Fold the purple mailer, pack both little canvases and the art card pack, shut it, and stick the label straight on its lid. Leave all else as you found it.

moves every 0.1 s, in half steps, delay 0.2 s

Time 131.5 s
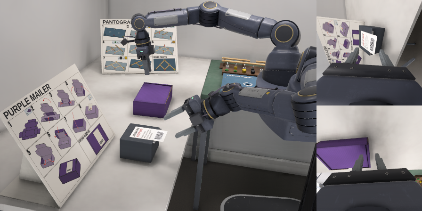C525 R495638644521598497515500599036e560570654 L515639514420557518556582487062e593584435

L474520508e490546511
L490508502e495518505
Le498506502
R502500500
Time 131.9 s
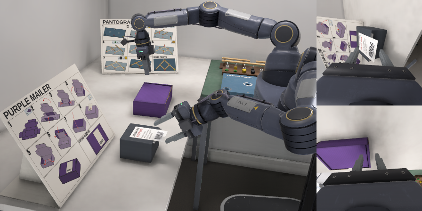C525 R494638644521598497515500599036e560570654 L508645516420558518556582487062e591596438

L502498500500500500460
L502498500500500500460
L502498500500500500460
hold
L502498500500500502460
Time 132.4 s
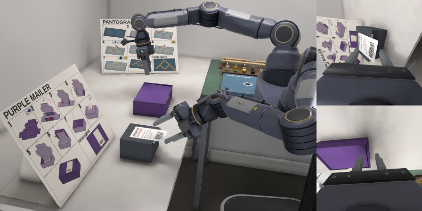C525 R494638644521598497515500599036e560570654 L508645516420558518556582487062e591596438

L502498500500500502460
L502500500500500500471
L502500500
hold
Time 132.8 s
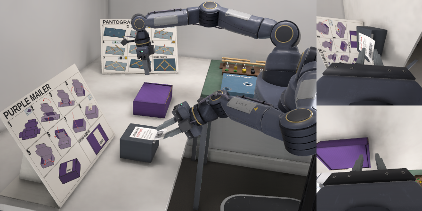C525 R494638644521598497515500599036e560570654 L508645516420557518556582487012e591596438

hold
L504502501
L504494501500500498500
L502486500
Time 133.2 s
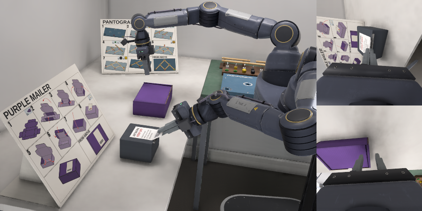C525 R494638644521598497515500599036e560570654 L508644516419557518555582488000e591596438

L498474502
L496466501
L491462503
L490456502
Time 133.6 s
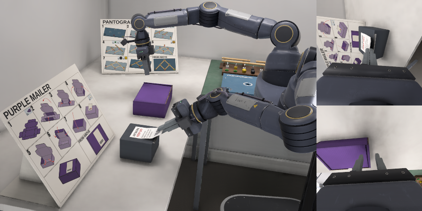C525 R494638644521598497515500599036e560570654 L507641516420557518556582488000e589591438

L491436503
L498418502
L502442500
hold
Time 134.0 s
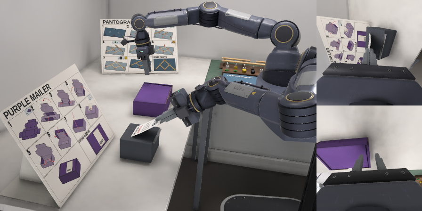C525 R494638644521598497515500599036e560570654 L505627517420557518556582488000e587578438

hold
hold
hold
L503498545500500502500
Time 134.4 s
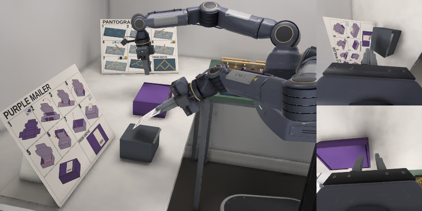C525 R494638644521598497515500599036e560570654 L505624517420557518556582488000e587576438

L505498588e420540549
Re500502498 L508500608502498502500e403544568
L508500606501496504500e405536579
L508498606e410530590
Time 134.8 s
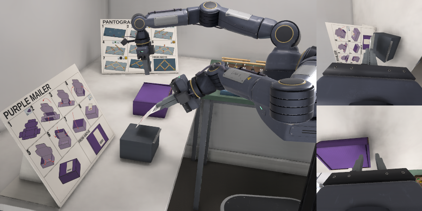C525 R494638644521598497515500599036e560570654 L506624529420557518555582488000e574582447

L508498608500498502500e414524600
L508498606500498502500e426522604
L509498604
L508500606501498504500
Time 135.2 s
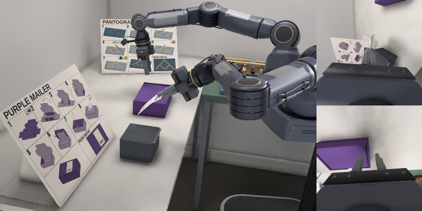C525 R494638644521598497515500599036e560570654 L507624555418555516554584489000e556587467

L508506606e452500618
L509506604e460470617
L509508604500498502500e467442625
L509506604501498504500e480444622
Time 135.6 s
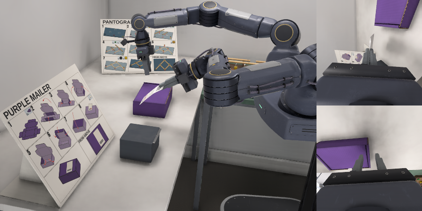C525 R494638644521598497515500599036e560570654 L508625575417553515552585490000e545586492

L509506602e492458618
L509508602502500502500e503476618
L509508602502498502500e511476615
L509510600e518490610
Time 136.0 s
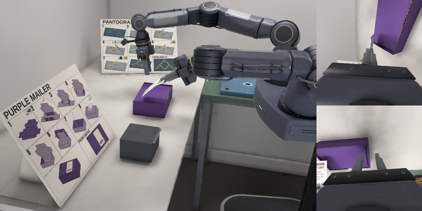C525 R494638644521598497515500599036e560570654 L509627597415551514551586491000e543576518

L506506592500500502500e520510594
L506504557500500502500
L505502523
L502498502
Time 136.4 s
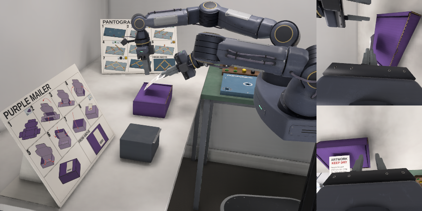C525 R494638645521598497515500599036e560570654 L510629619414550513549587492000e546576538

hold
hold
hold
hold
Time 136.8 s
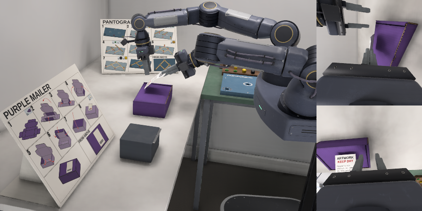C525 R494638644521598497515500599036e560570654 L510629619414550514549587492000e547576538

hold
L503498494
hold
L501498496
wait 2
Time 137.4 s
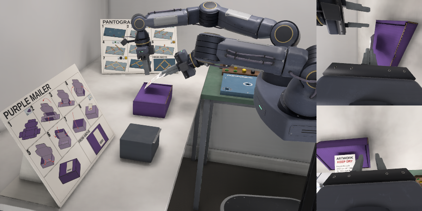C525 R494638644521598497515500599036e560570654 L510629619414550514549587492000e546576538

R501504464 L502522498e503492507
R498510431 L503548496500502500500e504500513
R497514415500502500500 L505556497501502496500e502516510
R498516421 L509552495499500492500e500526502
R500528431 L510544498498500490500e500526502
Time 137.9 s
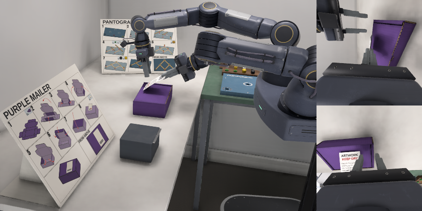C525 R494640635521598497515500599036e558571650 L510636619415550514549587492000e547577540

R502540446 L509538497498500488500
R503538468 L505520497
R502528488
R502516498 L502498498
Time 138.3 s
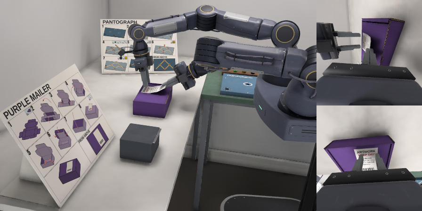C525 R494647622521598497516500599036e555574646 L512645619419557514556582491000e547581540

R502514500 L502498498500500500518
R502514498 L502498498
L502496498
hold
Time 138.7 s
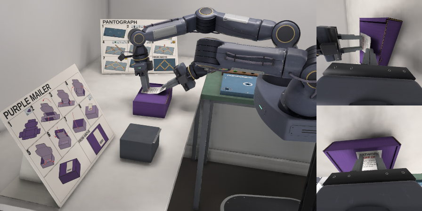C525 R494649622521598497516500599036e555575645 L512645618419557514556582491003e547581540

hold
hold
L504494499
L525482496
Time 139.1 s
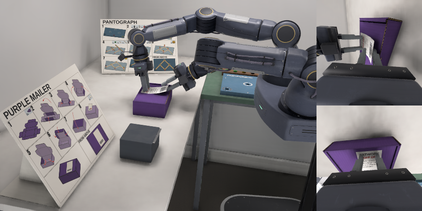C525 R494649622521598497516500599036e555575645 L512645618419557514556582491018e547581540

L541468486500500498540
L523472453499500494540e487478454
R502512498 L494480418498500490540e480478420
R502496498501500504500 L478488402498500488540e480478402
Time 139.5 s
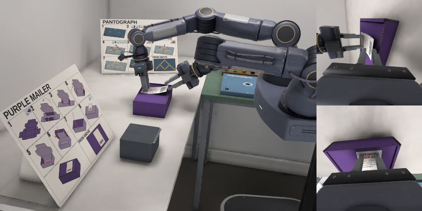C525 R494649622521598497516500599036e555575645 L517641616420558514557582490018e546577536

R509480497501500508500e514482526 L476486401498500488540e485470397
R533478495502500512500e530470555 L480488406498500488540e494476402
R562488491502500514500e544462571 L483486410498498490540
R556506490502500510500 L483488410498498490540
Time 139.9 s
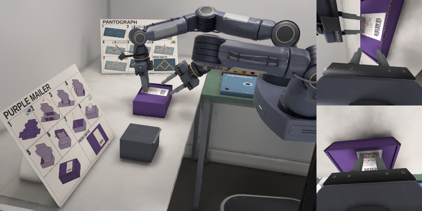C525 R494647621517599497516500599036e558572651 L513638596425565513564576489060e543571515

R525518494499500504500 L479490408498500488529
R505522497 L482492431
R502518500500500500500 L494496471501500496500
R504512501
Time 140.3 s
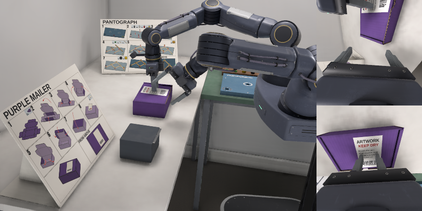C525 R503649620510599498516500599036e562569658 L509636577431571511570570488110e545566497

hold
R504498501500500502500
R504480501501500504500
R529476496502500510500
